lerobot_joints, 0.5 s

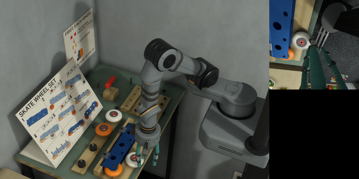R joints 2 -64 43 135 -3 2 93, 339 225 56, 0 0 -100, -48 -88 0, 57. Torso joints 891. Base. Camera -27 1135 1304, 32 -68 -66, -90 -43 1
{"j1.pos": 1.5, "j2.pos": -63.5, "j3.pos": 43.4, "j4.pos": 135.5, "j5.pos": -3.4, "j6.pos": 1.7, "j7.pos": 93.0, "grip.pos": 45, "t1.pos": 891.1, "forward.pos": 0.0, "left.pos": 0.0, "turn_left.pos": 0.0}

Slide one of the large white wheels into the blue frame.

{"j1.pos": -5.2, "j2.pos": -51.6, "j3.pos": 47.5, "j4.pos": 135.9, "j5.pos": 10.2, "j6.pos": -3.3, "j7.pos": 77.7, "grip.pos": 44, "t1.pos": 891.4, "forward.pos": 0.0, "left.pos": 0.0, "turn_left.pos": 0.0}
